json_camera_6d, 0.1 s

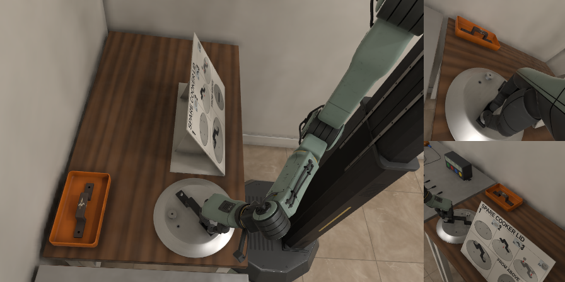R 2 252 961, -11 54 83, -79 -56 25, 3, tips 20 42 149, 20 75 152, 8 53 90, -14 49 80. Base. Camera 1862, 13 -54 -83
{"arm": {"position": [0.002, 0.252, 0.961], "rotation": [-0.604, 0.628, -0.492, -0.789, -0.559, 0.255], "gripper": 0.003, "thumb": [0.020, 0.042, 0.149], "index": [0.020, 0.075, 0.152], "middle": [0.008, 0.053, 0.090], "ring": [-0.014, 0.049, 0.080]}, "base": [0.000, 0.000, 0.000]}

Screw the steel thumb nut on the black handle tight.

{"arm": {"position": [0.002, 0.251, 0.960], "rotation": [-0.296, 0.776, -0.556, -0.946, -0.320, 0.058], "gripper": 0.001, "thumb": [0.019, 0.043, 0.149], "index": [0.021, 0.070, 0.151], "middle": [0.008, 0.053, 0.090], "ring": [-0.014, 0.049, 0.080]}, "base": [0.000, 0.000, 0.000]}
